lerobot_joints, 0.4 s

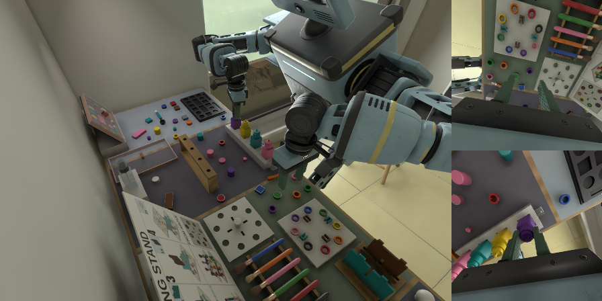R joints 111 39 -82 136 85 -98 109, 346 -133 97, 0 -1 -100, -23 -97 1, 27. L joints 151 66 -112 126 -77 88 -27, 410 303 172, 0 0 -100, 100 10 0, 48. Torso joints 345. Base. Camera 728 602 666, -30 -67 -68, -90 43 -3
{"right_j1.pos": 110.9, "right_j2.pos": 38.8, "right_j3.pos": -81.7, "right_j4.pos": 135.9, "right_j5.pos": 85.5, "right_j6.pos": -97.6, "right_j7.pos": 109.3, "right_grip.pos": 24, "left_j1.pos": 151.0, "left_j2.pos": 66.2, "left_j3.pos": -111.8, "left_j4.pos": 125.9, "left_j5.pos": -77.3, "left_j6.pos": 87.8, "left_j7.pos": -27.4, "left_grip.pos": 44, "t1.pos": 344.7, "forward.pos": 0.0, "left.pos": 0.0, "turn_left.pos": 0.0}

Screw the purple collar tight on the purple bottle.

{"right_j1.pos": 109.0, "right_j2.pos": 38.9, "right_j3.pos": -80.3, "right_j4.pos": 135.8, "right_j5.pos": 84.7, "right_j6.pos": -98.2, "right_j7.pos": 158.3, "right_grip.pos": 15, "left_j1.pos": 150.8, "left_j2.pos": 66.2, "left_j3.pos": -111.9, "left_j4.pos": 125.8, "left_j5.pos": -77.5, "left_j6.pos": 87.7, "left_j7.pos": -27.4, "left_grip.pos": 44, "t1.pos": 345.9, "forward.pos": 0.0, "left.pos": 0.0, "turn_left.pos": 0.0}
